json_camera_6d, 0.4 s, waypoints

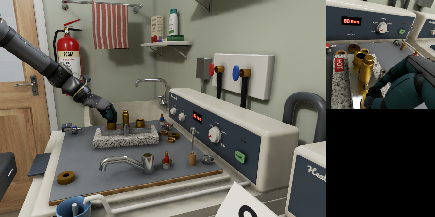R -182 38 800, 25 73 63, 87 12 -48, 9, tips 16 24 104, 13 54 106, 5 38 53. Base. Camera 335, 0 -97 -25
{"arm": {"position": [-0.182, 0.038, 0.800], "rotation": [0.430, -0.671, 0.604, 0.867, 0.121, -0.483], "gripper": 0.009, "thumb": [0.016, 0.024, 0.104], "index": [0.013, 0.054, 0.106], "middle": [0.005, 0.038, 0.053]}, "base": [0.000, 0.000, 0.000]}

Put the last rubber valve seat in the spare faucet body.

{"arm": {"position": [-0.182, 0.039, 0.801], "rotation": [0.430, -0.670, 0.606, 0.867, 0.119, -0.483], "gripper": 0.022, "thumb": [0.012, 0.014, 0.104], "index": [0.013, 0.060, 0.105], "middle": [0.005, 0.036, 0.060]}, "base": [0.000, 0.000, 0.000]}
